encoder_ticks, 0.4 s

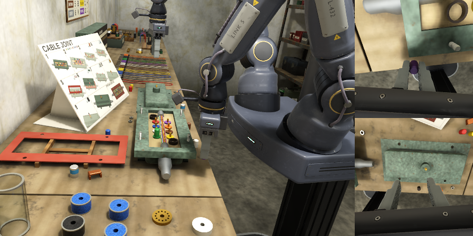R joints 12 12 -17 96 -16 63 -22, 390 -435 218, 0 0 -100, 0 -100 0, 46. L joints -26 37 -7 127 -33 27 30, 337 102 60, 0 0 -100, -34 -94 0, 15. Torso joints 586. Base. Camera 601 729 427, -25 -89 -38, -97 24 9
2183,2185,1853,3142,1870,2769,1792,46,1757,2467,1963,3489,1673,2360,2389,15,586,0,0,2048

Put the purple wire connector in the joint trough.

2183,2187,1853,3141,1870,2769,1792,46,1714,2412,2027,3422,1745,2503,2389,7,585,0,0,2048
